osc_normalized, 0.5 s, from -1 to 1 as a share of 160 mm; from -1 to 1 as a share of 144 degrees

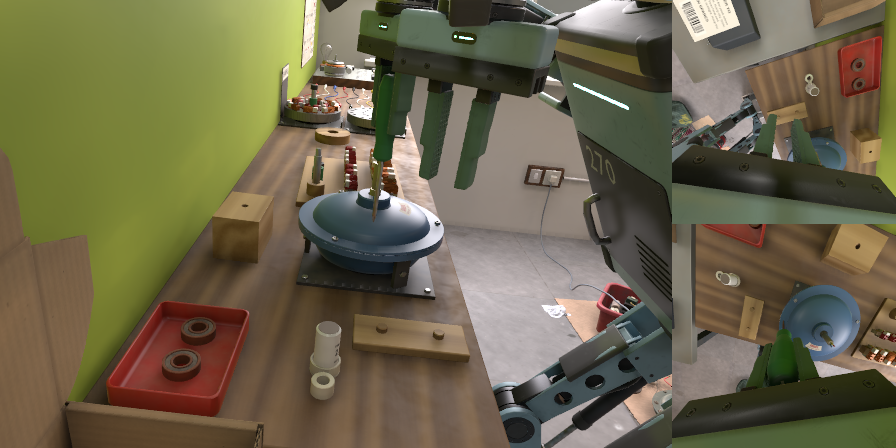R 441 69 249, 0 1 -100, 51 -86 0, 27. L 399 268 258, 1 -1 -100, 87 -50 1, 22. Base. Camera 484 689 387, 1 -91 -42, -99 -5 9

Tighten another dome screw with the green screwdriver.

[-0.377, -0.129, 0.000, -0.001, -0.002, 0.410, 1.00, 0.000, 0.000, 0.000, 0.000, 0.000, 0.000, 0.61, 0.000, 0.000, 0.000]
